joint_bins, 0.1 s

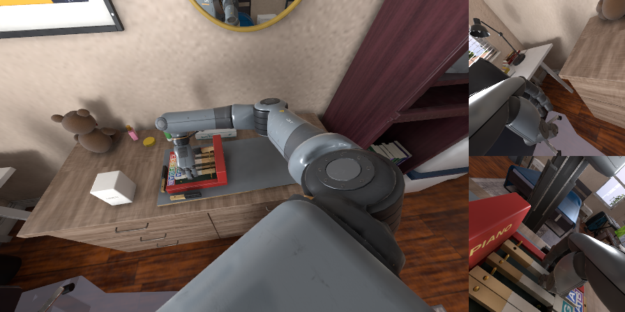R joints 62 42 -69 79 111 -93 -109, 507 -150 71, -3 2 -100, -90 44 3, 7, tips 17 36 123, 25 60 124, 6 59 124, -14 42 56. L joints -36 71 17 127 40 -58 56, 438 454 176, 2 -1 -100, -90 -43 -1, 23, tips 17 -27 124, 25 -67 125, 6 -67 125, -14 -68 121. Torso joints 699. Base. Head -38 52. Camera 110 -81 648, 49 -36 -79, -61 -79 -2

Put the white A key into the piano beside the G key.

128 128 128 128 128 128 128 0 128 119 130 128 132 130 128 131 130 128 128 128 128 128 128 128 128 128 128 62 128 128 128 128 128 128 128 128 128 128 128 128 128 128 128 128 128 128
